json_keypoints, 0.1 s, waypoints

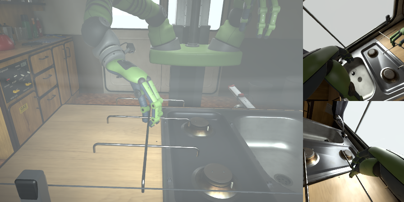R 861 -259 894, 15 18 -97, 70 68 23, 16, tips 17 52 144, 26 82 145, 7 84 146. L 729 29 1098, 0 0 -100, -100 0 0, 118, tips 15 27 141, 23 -110 144, 6 -110 144. Camera 1331 -226 1146, -91 -2 -40, -3 100 2
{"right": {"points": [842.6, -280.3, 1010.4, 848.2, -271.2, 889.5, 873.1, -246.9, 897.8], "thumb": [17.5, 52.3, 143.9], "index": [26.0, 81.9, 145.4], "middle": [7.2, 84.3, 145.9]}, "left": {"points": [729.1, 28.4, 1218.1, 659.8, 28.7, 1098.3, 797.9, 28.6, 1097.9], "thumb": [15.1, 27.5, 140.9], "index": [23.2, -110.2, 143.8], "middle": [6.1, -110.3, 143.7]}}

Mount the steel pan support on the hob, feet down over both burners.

{"right": {"points": [842.6, -191.2, 1007.8, 856.6, -177.4, 889.0, 870.6, -163.4, 894.0], "thumb": [18.3, 57.0, 143.4], "index": [26.2, 79.9, 145.2], "middle": [7.1, 82.2, 145.9]}, "left": {"points": [728.6, 28.6, 1218.3, 659.4, 28.8, 1098.3, 797.5, 28.7, 1098.2]}}
